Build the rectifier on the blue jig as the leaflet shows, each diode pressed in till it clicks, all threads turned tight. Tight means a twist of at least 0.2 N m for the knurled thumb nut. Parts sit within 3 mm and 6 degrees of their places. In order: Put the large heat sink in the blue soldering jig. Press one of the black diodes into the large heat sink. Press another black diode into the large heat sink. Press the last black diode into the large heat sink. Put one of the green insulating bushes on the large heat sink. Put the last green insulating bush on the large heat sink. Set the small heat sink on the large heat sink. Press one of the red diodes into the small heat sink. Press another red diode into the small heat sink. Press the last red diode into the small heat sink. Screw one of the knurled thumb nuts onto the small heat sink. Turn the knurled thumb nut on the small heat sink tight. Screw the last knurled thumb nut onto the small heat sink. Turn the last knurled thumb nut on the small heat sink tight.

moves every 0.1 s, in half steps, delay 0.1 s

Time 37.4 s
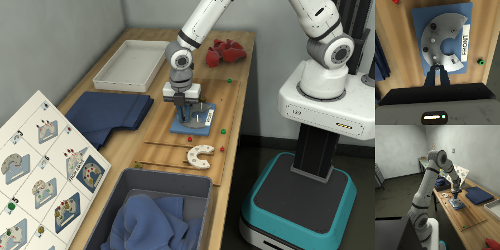C538 R488665472500600500598500478011e551541490

R502508500
R500510500
R500512500
R500514500
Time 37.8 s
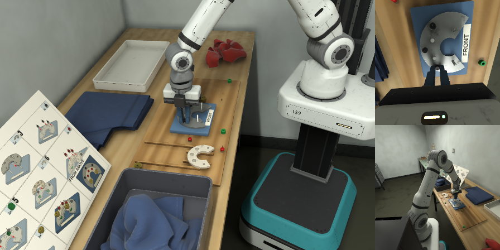C538 R488666472500600500598500478011e551541490

R500518500
R500522500
hold
hold
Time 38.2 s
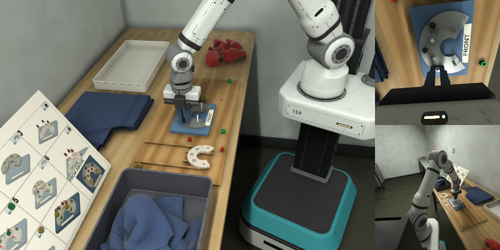C538 R488667472499600500598501478011e550542490

R502510500
R502504500
R502502500
hold
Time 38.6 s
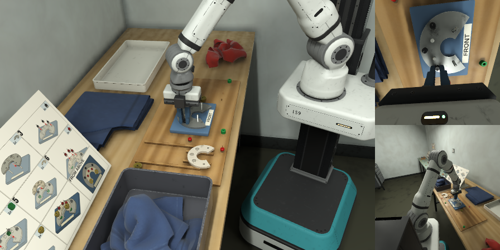C538 R488667472500600500598501478011e550542490

hold
R502502500500500498510
R502502500500500498507
hold
R500500500
R500486500
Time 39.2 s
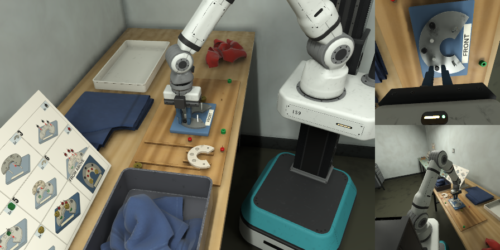C538 R488667472500600500598500478018e550542490

R502460500
R516446496500480500507
R535448490500446500500
R555464484500418500500
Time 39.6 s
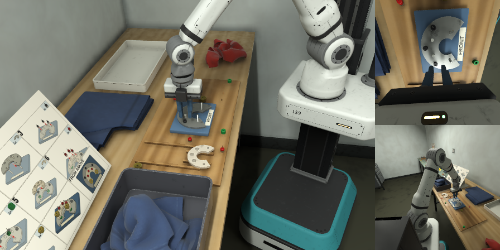C538 R490659472500600500599500488023e554539491

R564480481498408500500
R569492483498408500500
R570500481500408498500
R570502481500406498500
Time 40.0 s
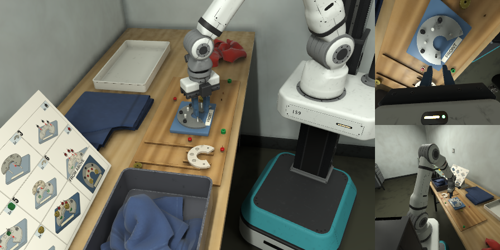C538 R504656468499600500586501551025e565533491

R570506481500406498500
R563516484500414500500
R551532487500426500500
R531540491500446498500
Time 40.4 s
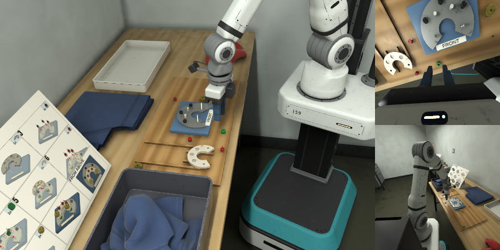C538 R518658464499600500538500592025e573530490

R508540497500474498500
R494528503
hold
hold
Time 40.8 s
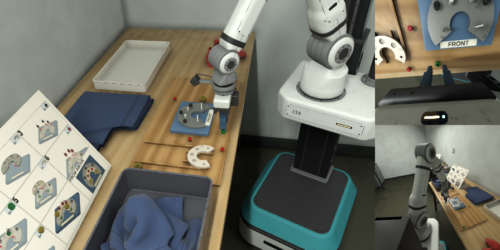C538 R519665464500600500521500598025e569532488

hold
hold
R502516500
R502532502
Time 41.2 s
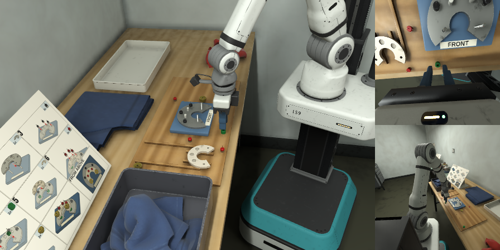C538 R519665464500600500522500598025e569532488

R502534502
R500524500
R500512500
hold
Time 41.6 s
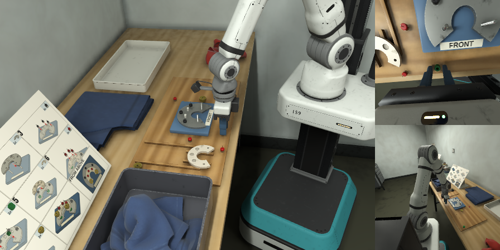C538 R520672464500600500522500598025e564534486

hold
R502500500500500500475
R500500500
hold
hold
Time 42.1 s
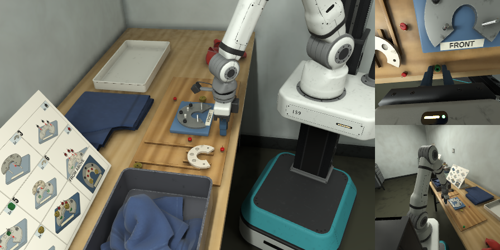C538 R520672464500600500522500598018e564534485

hold
hold
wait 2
R494470503
R485442508
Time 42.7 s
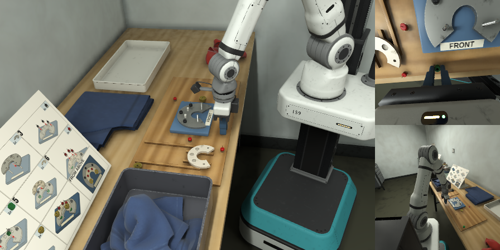C538 R519672464500600500522500598015e564534485

R458430520
R431436533
R417450539
R421466538
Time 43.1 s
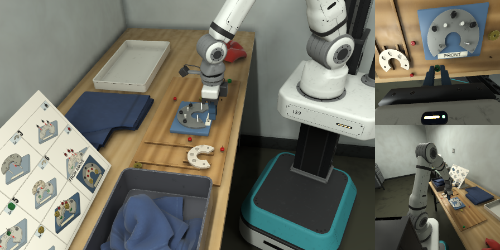C538 R509658469500600500522500598015e569531491

R444492526
R469514513
R488520505
R498514502
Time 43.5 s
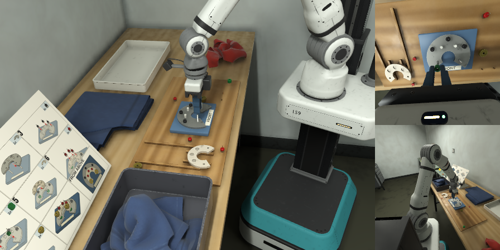C538 R499657474500600500522500598015e563533493

hold
R500502500
R500500500
hold
hold
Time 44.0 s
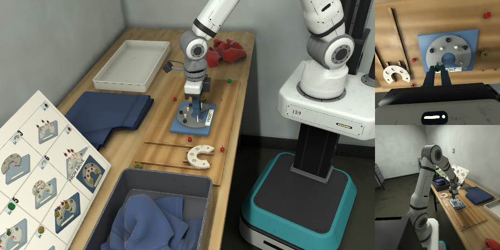C538 R499658474500600500522500598015e562534493

R500502500
R500506500
R500508500
R500508500
R500508500
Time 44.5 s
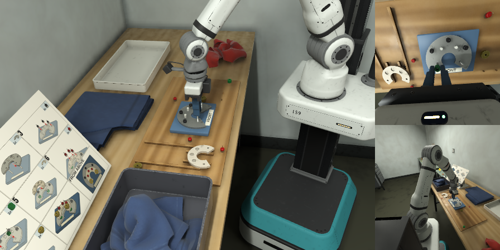C538 R499659474500600500522500598015e561534492

R500510500
R500512500
R500510500
R500510500
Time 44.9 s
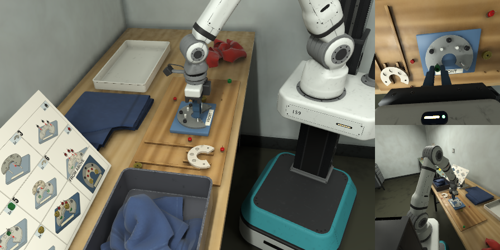C538 R499661474500600500522500598015e560535492

R500510500
R500510500
R500510500
R500510500
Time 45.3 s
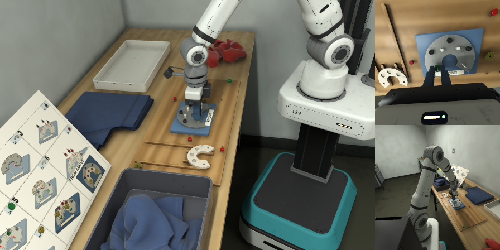C538 R499664474500600500522500598015e559536492

R500510500
R500510500
R500510500
hold
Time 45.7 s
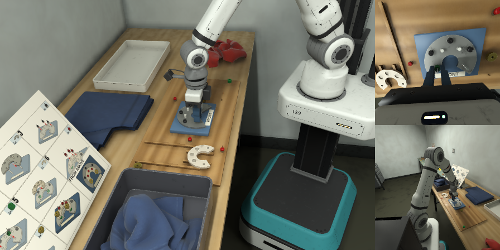C538 R499666474500600500522500598015e557537491

hold
R500500500
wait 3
R500500500500500500510
R500500500500500500506
hold
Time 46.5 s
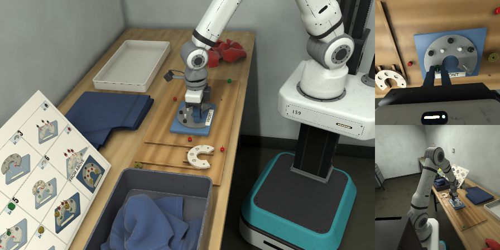C538 R499666474500600500522500598015e557537491

hold
R500490502
R502466504
R510446517500500500504
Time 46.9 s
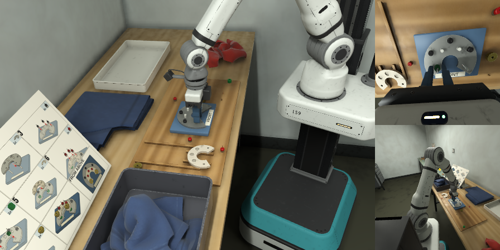C538 R499665474500600500522500598021e557537491

R527448548
R542464576
R550484591
R550498595
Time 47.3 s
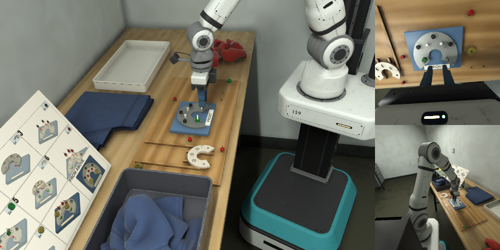C538 R505655485500600500522500598025e567531497

R552504595
R554504597
R554504597
R552504597
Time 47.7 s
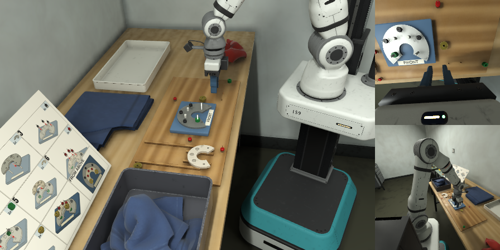C538 R516656505500600500522500598025e575527505

R552504597
R552504597
R552506597
R548512594500500498500
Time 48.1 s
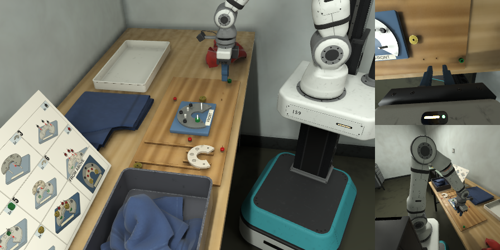C538 R526657526499600500522500598025e582525512

R537522585
R521532568
R502538540
R494532517502500500500
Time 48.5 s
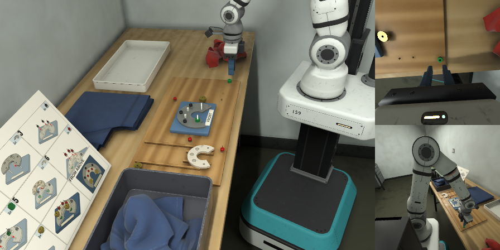C538 R533662542500600499522501598025e581526519

R494518503
R498504500
R500500500
hold
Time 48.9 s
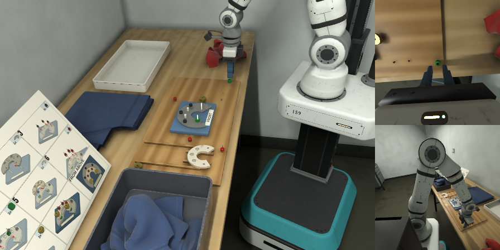C538 R532665542500600500522500598025e577528521

R498506500
R498520502
R498532502
R498530502
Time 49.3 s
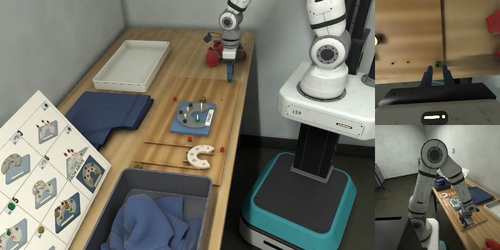C538 R532668543500600500522500598025e575529522

R500520500
R500510500
hold
hold
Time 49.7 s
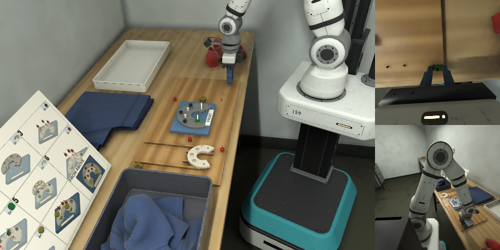C538 R531672543500600500522500598025e570531524

R500498500500500500475
hold
hold
hold
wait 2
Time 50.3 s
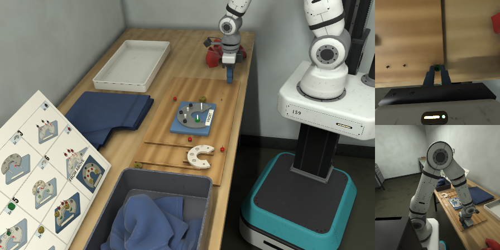C538 R531672543500600500522500598015e570531524

hold
hold
R495474492
R490448481
R475442452
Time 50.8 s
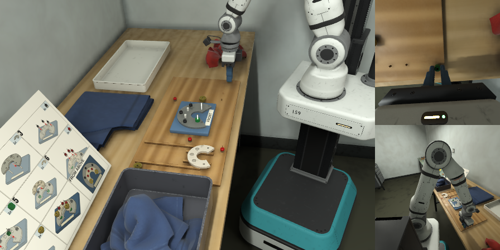C538 R531668542500600500522500598014e572530523

R458456426
R446468409
R446476403
R444480403
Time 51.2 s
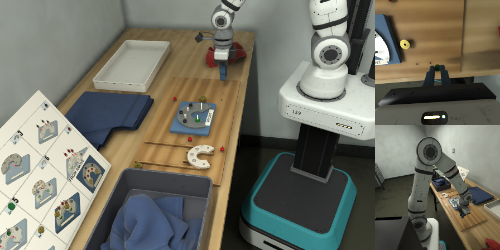C538 R522659526500600501522499598014e577527514

R444482403
R444480401
R446480403
R448486409
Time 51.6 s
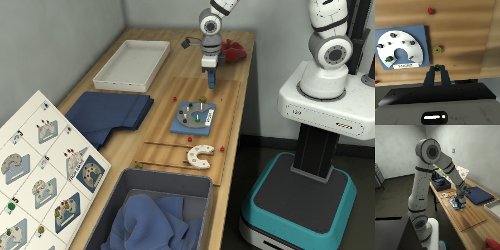C538 R511655506500600500522500598014e574528507

R453496418500500500500
R468512443
R483524470
R493522491
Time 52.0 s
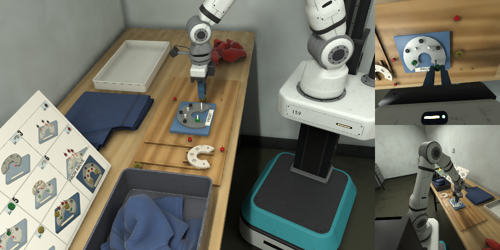C538 R503655491501600501522499598014e568530501

R498514498
R500506500
hold
hold
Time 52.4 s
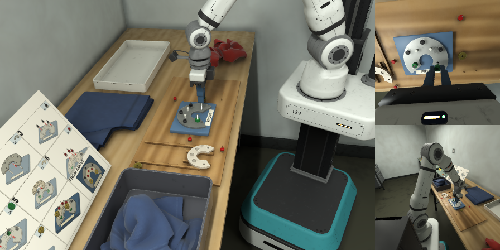C538 R503658491500600500522500598014e565532500

R502502502
R502504502
R500506502
R500506500
R500508500
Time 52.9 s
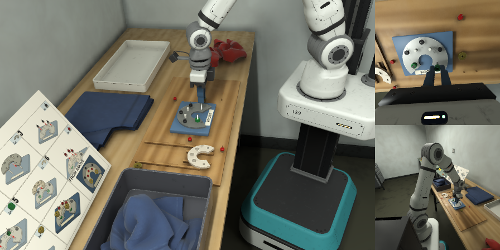C538 R503659491500600500522500598014e565532500

R500510500
R500510500
R500510500
R500510500
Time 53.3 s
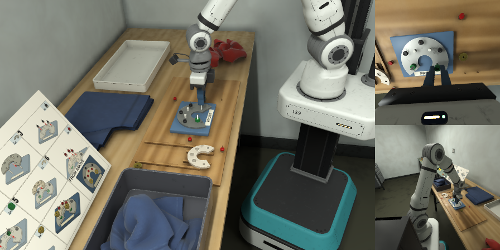C538 R503661491500600500522500598014e563533500

R500510500
R500510500
R500510500
R500510500
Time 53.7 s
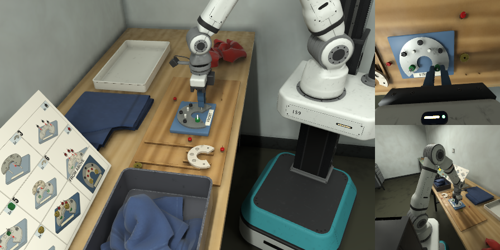C538 R503663491500600500522500598014e562533500

R500510500
R500510500
R500510500
R500508500
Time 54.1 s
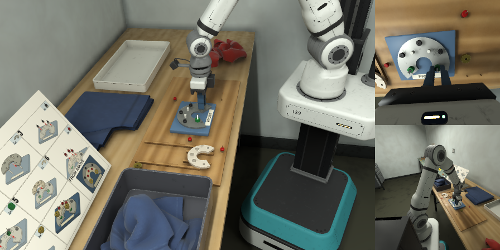C538 R503665491500600500522500598014e560534499

hold
R500504500
hold
hold
R500500500
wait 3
R500500500500500500510
R500500500500500500507
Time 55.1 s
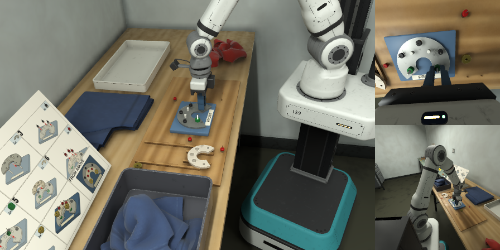C538 R503666491500600500522500598014e560535499

hold
hold
R500490500
R500464498
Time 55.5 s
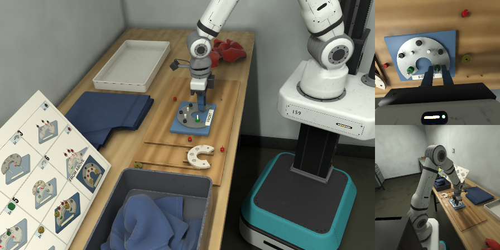C538 R503666491500600500522500598021e560535499

R500444482500500502540
R499442448500500502540
R497458416500500500540
R497482396500500498540
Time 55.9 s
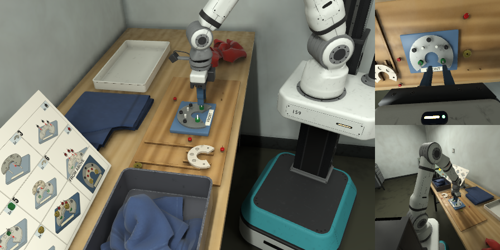C538 R503656484499600500522500598029e566531498

R499502390500500498540
R498510386500500500540
R498510386498500500540
R498508386498500500540
